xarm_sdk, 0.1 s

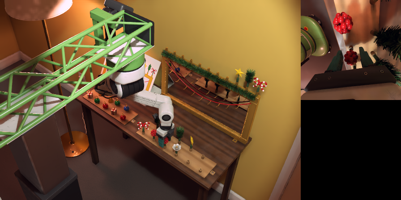R 600 9 65, 0 0 -100, 100 0 0, 51. Base. Camera -389 -743 1545, 55 48 -69, 65 -76 0
arm.set_servo_cartesian([599.6, 9.3, 65.2, -179.9, -0.1, 89.7])
arm.set_gripper_position(461)
base.move(0.0, 0.0, 0.0)

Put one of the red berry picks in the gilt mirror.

arm.set_servo_cartesian([599.5, 9.1, 65.0, -179.9, -0.1, 89.8])
arm.set_gripper_position(244)
base.move(0.0, 0.1, 0.0)
